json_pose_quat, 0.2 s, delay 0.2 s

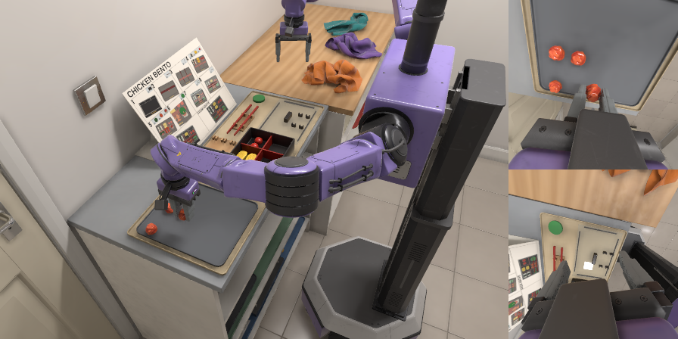R 464 -259 217, 0 0 -100, -93 -37 0, 94. L 506 438 93, 4 0 -100, -100 0 -4, 28. Base. Camera 34 916 850, 34 -64 -69, -90 -43 -4
{"right": {"position": [0.464, -0.259, 0.217], "rotation": [0.003, -0.827, 0.562, 0.000], "gripper": 0.094}, "left": {"position": [0.506, 0.438, 0.093], "rotation": [0.016, -0.707, 0.707, -0.012], "gripper": 0.028}, "base": [0.000, 0.000, 0.000]}

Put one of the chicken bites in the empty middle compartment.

{"right": {"position": [0.464, -0.260, 0.217]}, "left": {"position": [0.472, 0.331, 0.106], "rotation": [0.041, -0.703, 0.709, -0.036], "gripper": 0.024}}
